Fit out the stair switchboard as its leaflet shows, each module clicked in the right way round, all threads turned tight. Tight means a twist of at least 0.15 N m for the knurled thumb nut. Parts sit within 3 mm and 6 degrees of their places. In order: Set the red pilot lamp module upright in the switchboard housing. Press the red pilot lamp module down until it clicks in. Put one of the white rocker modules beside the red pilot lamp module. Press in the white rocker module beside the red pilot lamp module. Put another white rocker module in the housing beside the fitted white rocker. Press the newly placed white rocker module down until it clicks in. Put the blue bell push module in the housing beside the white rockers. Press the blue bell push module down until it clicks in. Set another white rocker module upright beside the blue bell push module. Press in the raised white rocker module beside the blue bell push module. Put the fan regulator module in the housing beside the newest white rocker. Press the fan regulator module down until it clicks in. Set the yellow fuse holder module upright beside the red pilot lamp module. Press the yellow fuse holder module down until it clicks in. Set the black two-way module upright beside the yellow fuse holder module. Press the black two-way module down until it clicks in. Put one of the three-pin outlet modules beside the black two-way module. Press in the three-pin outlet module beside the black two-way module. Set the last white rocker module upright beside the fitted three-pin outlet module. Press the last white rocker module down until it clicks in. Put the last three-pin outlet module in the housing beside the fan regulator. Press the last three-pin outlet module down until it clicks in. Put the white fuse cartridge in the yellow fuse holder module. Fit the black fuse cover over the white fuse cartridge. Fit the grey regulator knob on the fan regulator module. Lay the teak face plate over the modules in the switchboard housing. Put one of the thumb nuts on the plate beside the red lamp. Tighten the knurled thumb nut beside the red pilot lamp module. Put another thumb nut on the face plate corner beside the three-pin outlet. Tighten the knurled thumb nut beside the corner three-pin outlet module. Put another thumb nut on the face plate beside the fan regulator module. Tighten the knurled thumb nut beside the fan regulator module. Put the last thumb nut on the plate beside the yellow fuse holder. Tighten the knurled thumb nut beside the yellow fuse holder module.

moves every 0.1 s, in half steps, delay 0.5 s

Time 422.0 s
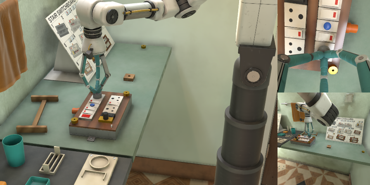C530 R462677567501600500418501557000t500494700i506502700m497502700e540612613

hold
R503504497
R503488497
R503474497
R503464503500498500500t500519492i475487488m524486487
R514470531500494500500t500510495i484492492m515491492
R524482567502486501500t500495499i501502498m497501498
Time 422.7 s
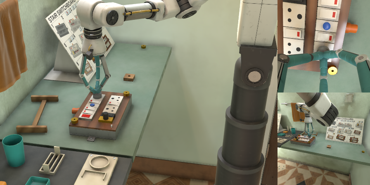C530 R462677567500600500418500557000t500495699i505501699m497501699e540612613

R535494605502480501500t500484501i513509500m485508500
R544498632503474499500t500484502i514509501m484509501e569450582
R548500645503472499500i512507502
R547500651503470499500
R549500652503470499500t500499500
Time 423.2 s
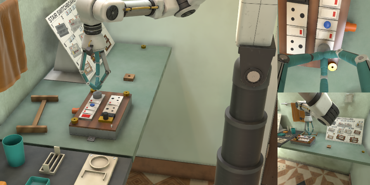C530 R463673568501600500417501556000t500495698i505502699m497502699e541611614

R549500652503470499500
R549500652503470499500
R547500651503470497500
R549500652503470497500
R549498652503470499500
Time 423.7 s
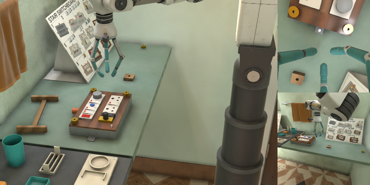C530 R471673596501600501408500540031t500478700i519511700m481511700e555601630

R549498652503470499500
R550498650503470499500
R547500651503470497500
R547500651503470497500
R547500651503470499500
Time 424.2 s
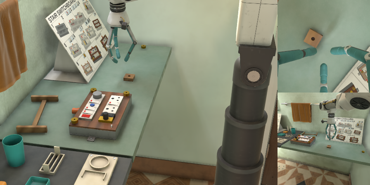C530 R482674629502600503402501518032t500477700i520511700m481511700e570588642

R549498652503470499500e506478507
R549498652503470499500e492488503
R549498647503470497500
R542500625503474497500
R535498599504480500500
